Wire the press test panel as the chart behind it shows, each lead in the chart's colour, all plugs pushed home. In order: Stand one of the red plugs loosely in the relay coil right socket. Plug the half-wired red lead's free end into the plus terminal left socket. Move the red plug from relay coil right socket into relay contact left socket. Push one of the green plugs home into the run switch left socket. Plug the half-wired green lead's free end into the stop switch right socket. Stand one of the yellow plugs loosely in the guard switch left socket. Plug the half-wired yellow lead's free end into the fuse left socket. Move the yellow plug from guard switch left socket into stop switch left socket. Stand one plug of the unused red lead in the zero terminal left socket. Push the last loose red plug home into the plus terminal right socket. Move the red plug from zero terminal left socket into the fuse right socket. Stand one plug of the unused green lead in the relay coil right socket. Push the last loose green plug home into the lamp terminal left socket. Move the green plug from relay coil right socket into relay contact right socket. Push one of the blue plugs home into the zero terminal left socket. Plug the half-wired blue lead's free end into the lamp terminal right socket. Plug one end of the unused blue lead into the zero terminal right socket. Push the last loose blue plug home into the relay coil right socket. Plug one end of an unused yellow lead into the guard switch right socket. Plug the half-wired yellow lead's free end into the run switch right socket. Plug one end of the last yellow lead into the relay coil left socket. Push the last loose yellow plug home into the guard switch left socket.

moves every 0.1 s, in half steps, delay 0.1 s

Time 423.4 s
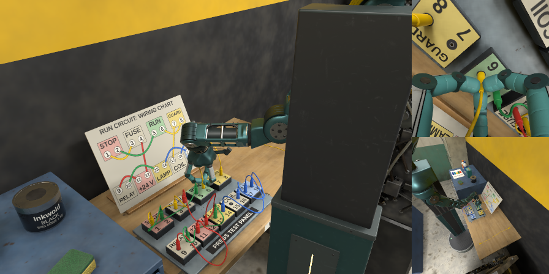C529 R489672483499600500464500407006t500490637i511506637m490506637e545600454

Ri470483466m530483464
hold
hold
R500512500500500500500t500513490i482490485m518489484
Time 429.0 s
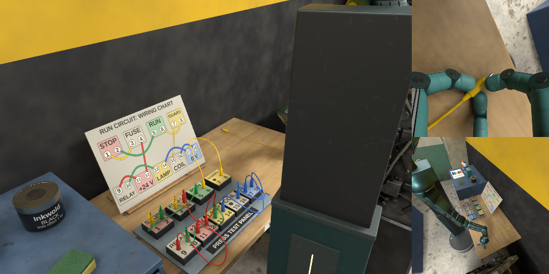C529 R600686538538587468478475406012t500485636i512507635m488507635e585606480

Rt500503498i497498498m504498497
R500498500i500500501
R500492500i502501502m503498498
R500482500
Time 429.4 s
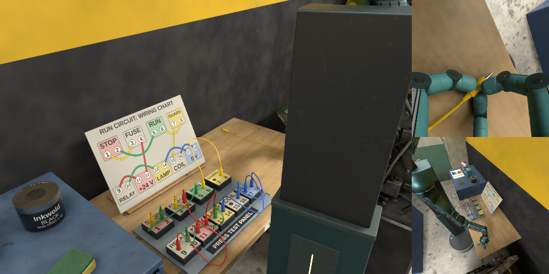C529 R600686538538587468478475406010t500485635i509505634m488507635e585606480

R500474500m503497498
R500468500
R500462500t500501500i502501502m502498499
R500470500
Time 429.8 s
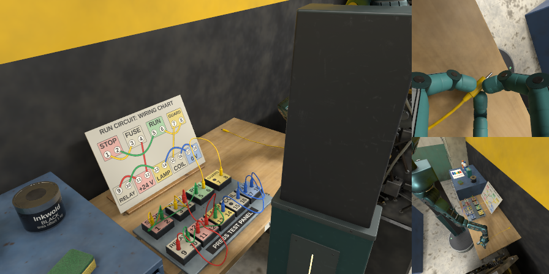C529 R600679538538587468478475406011t500485636i511506635m488507635e585608477

R500486500t500501499m502498498
Rt500503499i499499500m503497498
Ri498499499m503498498
Ri498499498m503497498
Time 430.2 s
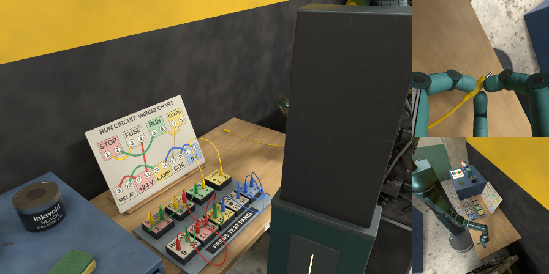C529 R599677538538587468478475406011t500485636i511506636m488507636e585608477

Rt500503498i498499498m504497497
Rt500504498i498499499m505496497
Rt500502499i500500501m503498498
Rt500503498m504497497
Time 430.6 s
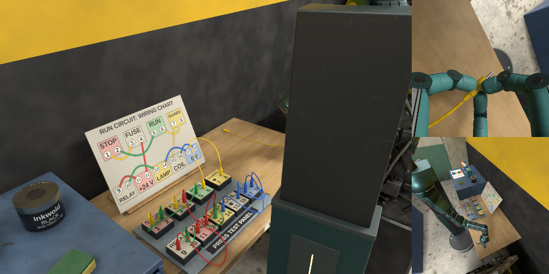C529 R599677538538587468478475406010t500486636i509505634m488507636e585608477

Ri499500500m504497496
Rm505496496
Rt500504497m505496496
R497482490503500500500m505496496
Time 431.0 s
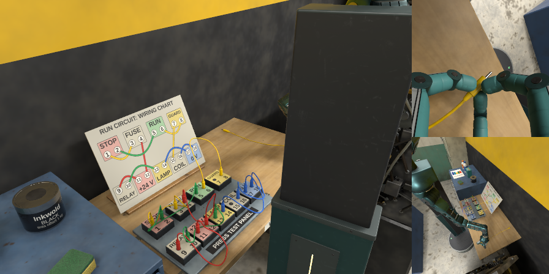C529 R599677538538587468478475406009t500485636i509505634m488507636e585608477

R495458478507500498500m505496496
R491434463513500493500m505496495
R489414450520500488500t500505497i498499499m506495495
R486404443525500484500t500505496m507495494
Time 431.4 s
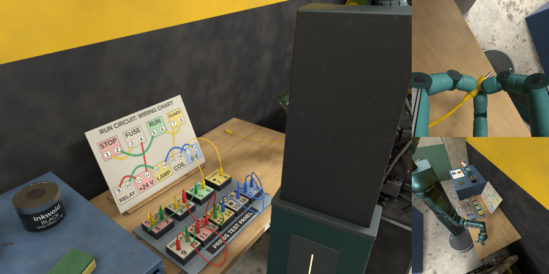C529 R598664531543588477477486404009t500486636i509505634m488507636e586612464

R486402443528500484500t500506496i497499498m508495494
R486400443528502484500i498499499m507495494
R486400443528502484500i499500500m507495494
R487400446526500483500t500505496m507495494
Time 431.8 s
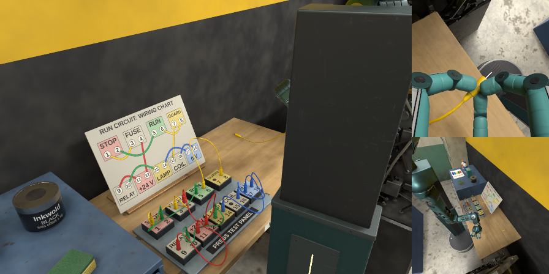C529 R595641519552585497477511403008t500486636i507504633m488507636e589614448

R487402446526500483500i501501501m506495494
R487410449525502484500i501501502m506495495
R488422454521502486500i501501502m506495495
R471456462514498496500t500506496i500501501m507494494
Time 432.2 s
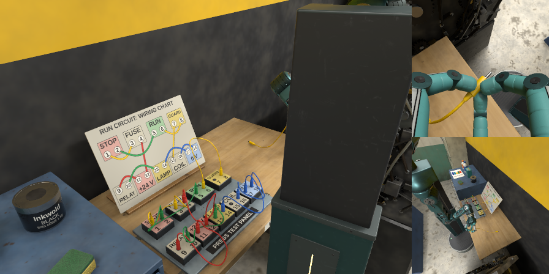C529 R593621509561578513479532408009t500485636i508505634m488507636e593615443

R448498469504494508500m507494494
R425524469499490517500t500505496i500501501m506494494
R409532466497486523500m506495494
R403534464496486525500i501501501m506494494
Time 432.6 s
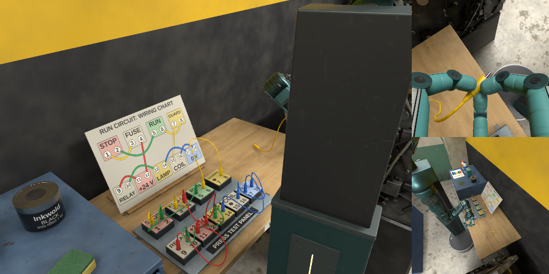C529 R580623502553583519482532407009t500485636i508505634m488507636e593615443

R403536461496486525500m507494494
R401536460496486525500t500506496i500501501m507494494
R400536462496486525500i499500500m508493493
R400536462493488525500i498500500m508493493
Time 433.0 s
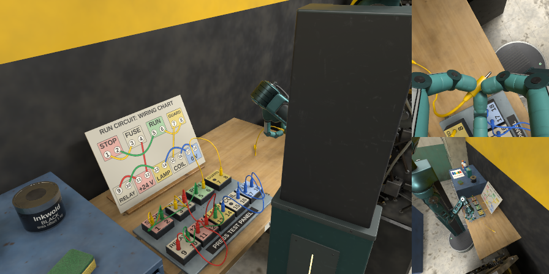C529 R558631494536591521487527405009t500485636i509505634m488507636e591615444

R400536462491490524500i499500500m508493493
R401536465491492521500m508494493
R401536465491496518500m507494493
R400536462489498517500i499500501m507494494
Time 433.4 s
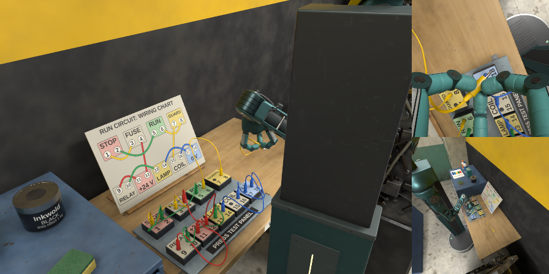C529 R534641484518597517490519402009t500485636i509505634m488507636e581614446

R400536462489500517500i499500501m508493493
R401536465489502517500i499500501m507494494
R403538464488504516500i500501501m507494494
R415552466489504514500i500501501m506494494
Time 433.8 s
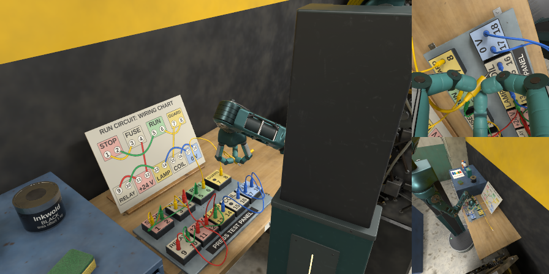C529 R512649475508599509487510401009t500485636i509505635m488507636e568611446

R428570471489504514500i501501501m506494495
R454584481490506513500t500505497i501501501m506494495
R482592491493506509500m506495495
R498582496493506505500i500501500m506495495
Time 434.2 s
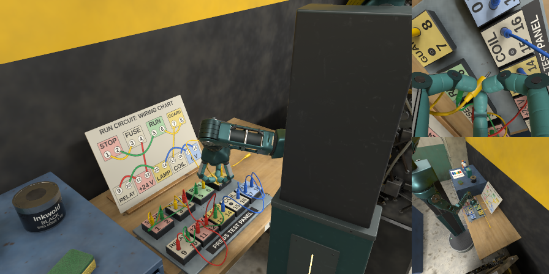C529 R501664470501600502483502401010t500486636i510506636m488507636e563610446

R504564498i499501500m506495495
R505538497500502500500i499500500m506495495
R509514492500502500500t500504497i499501500m505495495
R510496490t500503498i500501500m504496496
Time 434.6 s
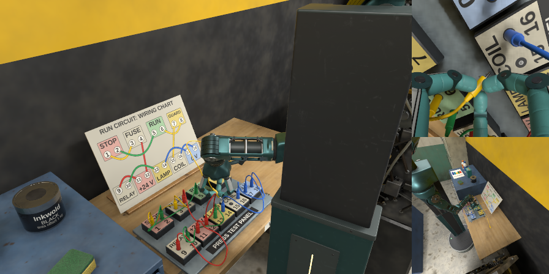C529 R502676469500600500480500402010t500486636i510506636m488507636e564610446

R513488490i500501500m505496495
R517488488i498499498m505496496
R516490487m505496496
R516492487m505496496
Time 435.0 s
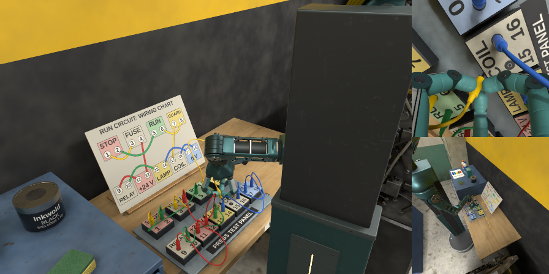C529 R504674467499600500480500402010t500486636i510505635m488507636e566611446

R516496487m505496496
R510498490m505496496
Rm505497498
R499494502t500504498i498499499m505497497
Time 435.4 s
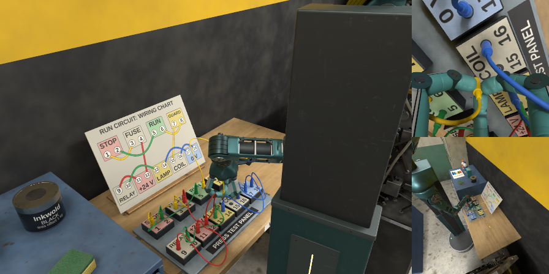C529 R507673465499600500480500402009t500485636i509505634m488507635e569612445

R495486506t500505497i497498498m506496496
R498480503t500506497i496498498m507496496
R504478495
R515486484t500506497
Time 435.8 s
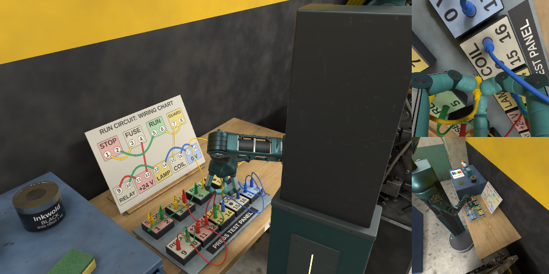C529 R507669465500600500480500402007t500486636i507504633m488507636e569612445

R526494477m508496495
R530500475
R525500479
R516502487
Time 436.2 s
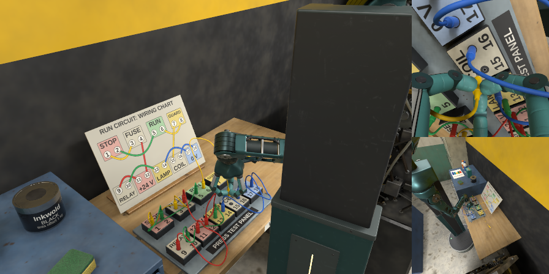C529 R512669460500600500480500402007t500486636i507504633m488507636e575613444

hold
R500500500
hold
hold
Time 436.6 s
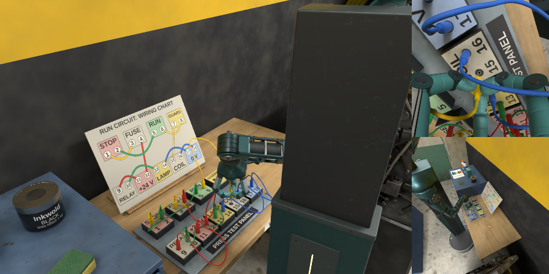C529 R513669460500600500480500402007t500486636i507504633m488507636e575613444

R501502498
R504504495
R502508497
R498508499
R496508499
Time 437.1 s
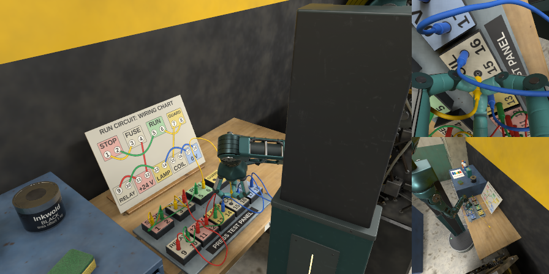C529 R513670459500600500480500402007t500486636i507504633m488507636e576613444

R496508499
R498508499
R501508498
R503508500
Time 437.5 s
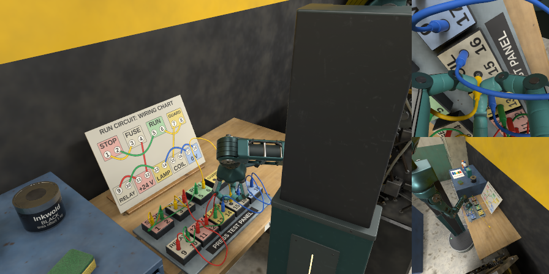C529 R512671459500600500480500402007t500486636i507504633m489507636e575613444

R503510500t500507496i496498498m509495495
Ri495497497m510494494
R500508500t500508495i494496496m511494493
hold
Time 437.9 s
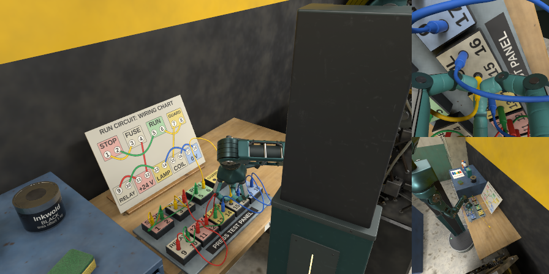C529 R513672459499600500480500402007t500486636i507504634m489507636e575613444

hold
Rt500509495
R500500500
hold
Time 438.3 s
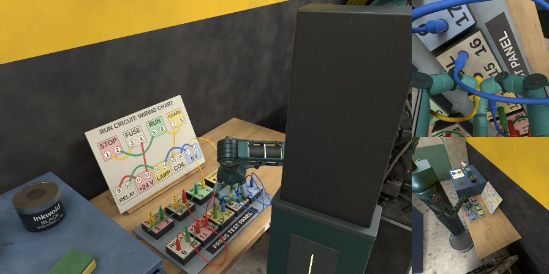C529 R513673459500600500480500402007t500487636i507504634m489507636e575613444

hold
hold
hold
Rt500508495i495497496m510494493
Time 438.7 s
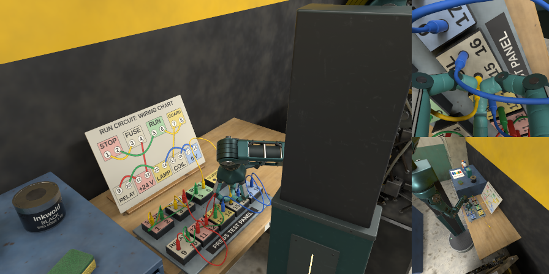C529 R512673459500600500480500402007t500487637i507504634m489507636e575613444

Rt500503497i500500499m505497496
Rt500498499i505503502m499501499
Rt500496500i508504503m496502500
Ri508504502
Rt500497500i504502501
R499498502t500499500
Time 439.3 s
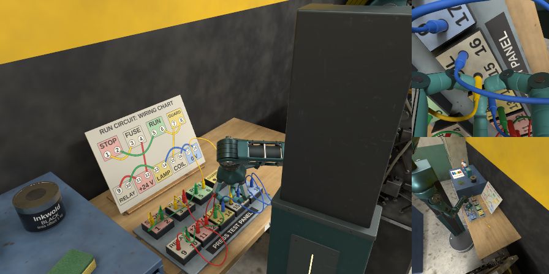C529 R512673459500600500480500402017t500483636i515508636m485508636e575613444

R498494503
R498488506t500501500
R499484504
R500486503
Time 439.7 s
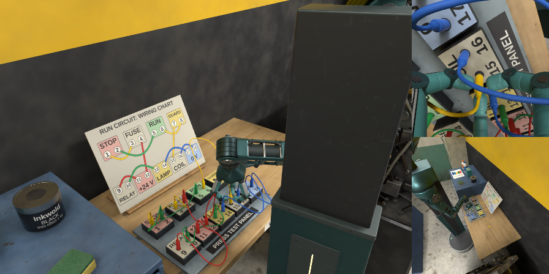C529 R512671460500600500480500402018t500482636i515509636m485509637e575613444

R500494500501500498500
hold
R500500500
Rt500505500i496498500m504497500
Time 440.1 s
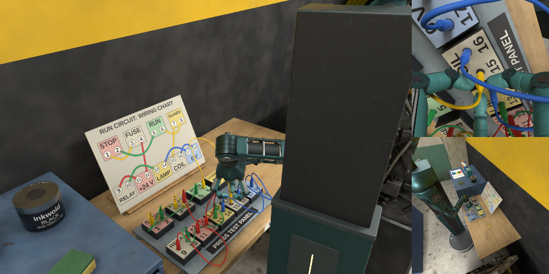C529 R512670460500600500480500402018t500483636i515509636m485509637e574613444

hold
Rt500505500i496498500m504497500
Rt500504500i496498500m505497500
Rt500504500i496498500
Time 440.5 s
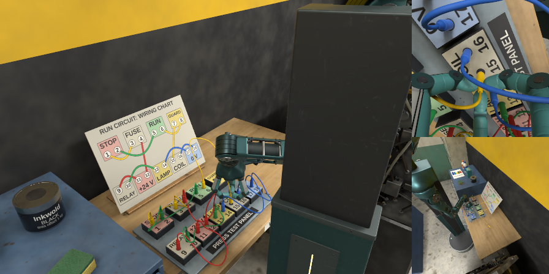C529 R512670460500600500480500402009t500488636i512507636m489507637e574613444

Rt500499500i496498500m502499500
Rt500505496i493496495m508496494
Rt500515488i481489482m520489481
Rt500523480i473484469m528484468
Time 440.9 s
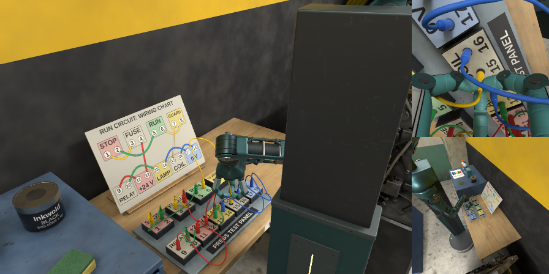C529 R512670460500600500480500402006t500489637i510506637m490506638e574613444

Rt500525477i471483464m530483463
R500502500
R500508500
R500512500
R500516500
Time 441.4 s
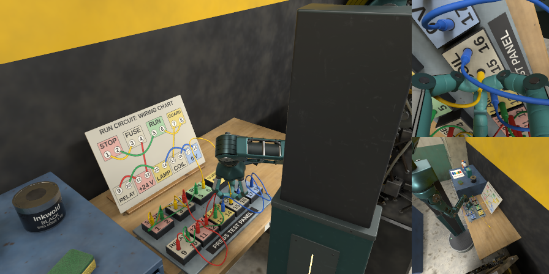C529 R512670460500600501480501402006t500489637i510506637m490506638e574613444

R500520500
R500522500
R501526498
R502530501
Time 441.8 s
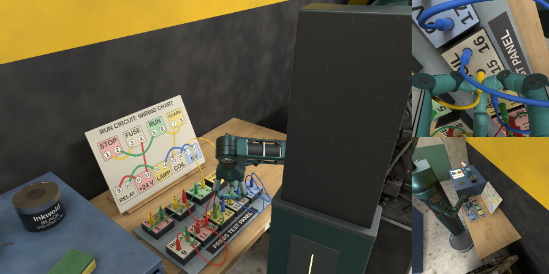C529 R512672460500600501480501402006t500489637i510506636m490506638e574613444

R500524500
hold
hold
hold
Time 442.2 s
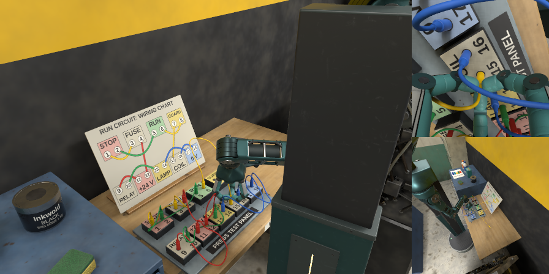C529 R512672460499600501480501402006t500489637i510506636m490506637e574613444

R500510500t500522480i473485471m528484468
R500500500500500500500t500511489i485491485m516491483
R500492500t500496497i502501497m499501496
R500484500t500498499i502501500m499500499
